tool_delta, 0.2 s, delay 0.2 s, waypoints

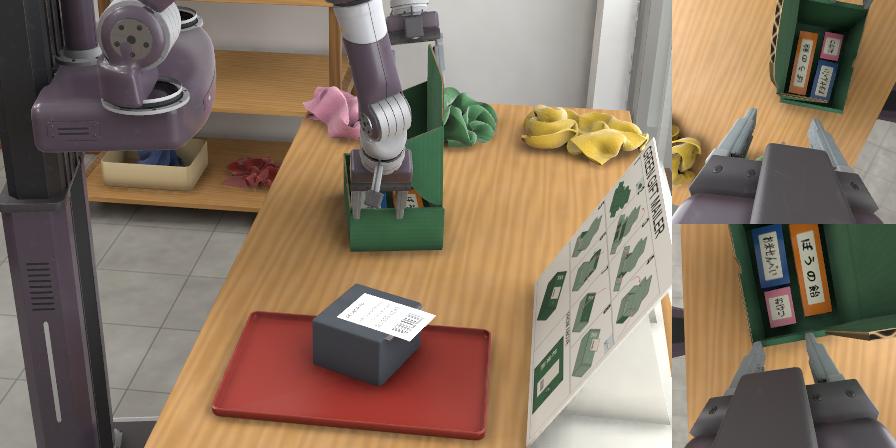R 67 810 1646, -2 90 44, 100 1 3, 59. L 146 694 1924, 11 92 -37, -99 9 -5, 75. Base. Camera 896, 0 45 89, 100 0 0

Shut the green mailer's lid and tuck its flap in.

R497499509500499500501 L532485474504488503500 B500500501
